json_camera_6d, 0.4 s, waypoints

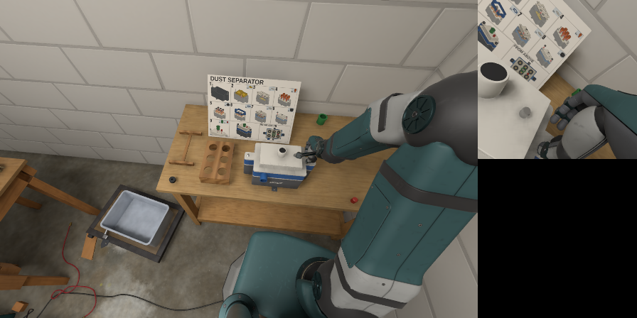R 280 -12 798, 0 53 85, 20 -83 52, 33, tips 17 23 124, 21 70 125, 4 70 125. Base. Head 21 58. Camera 826, 0 -53 -85
{"arm": {"position": [0.280, -0.012, 0.798], "rotation": [-0.980, -0.167, 0.105, 0.197, -0.834, 0.515], "gripper": 0.033, "thumb": [0.017, 0.023, 0.124], "index": [0.021, 0.070, 0.125], "middle": [0.004, 0.070, 0.125]}, "base": [0.000, 0.000, 0.000], "head": [0.360, 1.017]}

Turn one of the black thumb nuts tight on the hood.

{"arm": {"position": [0.292, 0.008, 0.785], "rotation": [-0.980, -0.169, 0.106, 0.199, -0.834, 0.515], "gripper": 0.031, "thumb": [0.016, 0.024, 0.124], "index": [0.021, 0.070, 0.125], "middle": [0.004, 0.070, 0.125]}, "base": [0.000, 0.000, 0.000], "head": [0.357, 1.016]}
